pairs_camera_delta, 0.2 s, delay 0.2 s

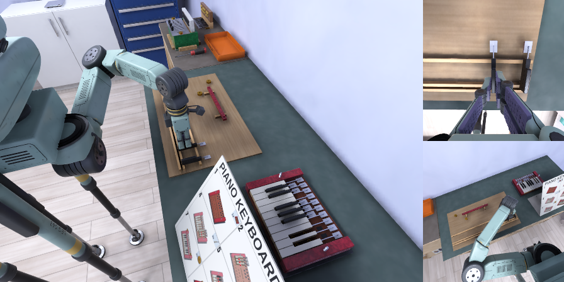R -99 5 797, 5 68 73, 29 69 -66, 8. Base. Camera 641, -4 -68 -73

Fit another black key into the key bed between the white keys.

position x=+6 y=-33 z=-38 grip=-8 | base forward=+0 left=+0 turn_left=+0.0
